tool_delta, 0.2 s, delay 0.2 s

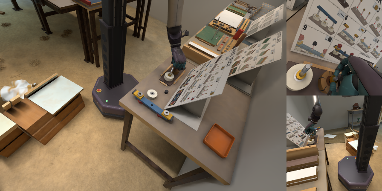R 301 543 667, 0 100 0, 56 0 -83, 7, tips 18 29 106, 18 59 108, 6 44 69, -10 40 61, -21 39 55. Base. Camera 1412, 13 78 61, 99 -17 0

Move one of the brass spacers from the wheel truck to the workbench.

R483501453500500500496t500502499i501496498m500500497r500500498l500501498 B500500500
